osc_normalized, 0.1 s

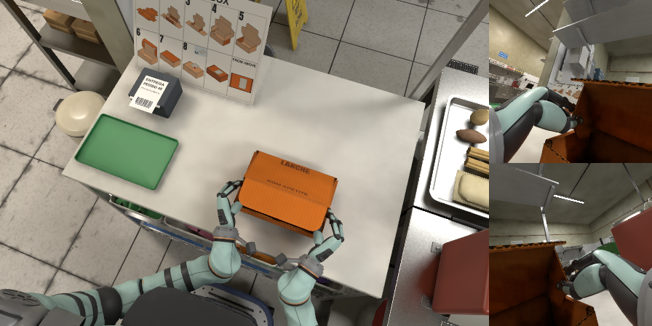R 450 -191 103, 94 28 -21, 35 -79 50, 0, tips 19 30 104, 25 47 107, 4 37 103. L 449 34 103, 94 -27 -22, -35 -79 -50, 0, tips 19 -34 104, 22 -50 107, 3 -41 104. Base. Camera 182 -89 978, 35 15 -93, 36 -93 -2

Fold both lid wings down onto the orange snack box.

[0.001, -0.005, 0.000, 0.000, 0.000, 0.000, 1.00, 0.000, -0.006, 0.003, 0.000, 0.000, 0.000, 0.000, 0.000, 0.000, 0.001, 0.004, 0.000, 0.000, 0.000, 0.000, 1.00, 0.004, 0.006, 0.002, 0.001, -0.009, 0.004, 0.000, 0.008, -0.004, 0.000, 0.000, 0.000]
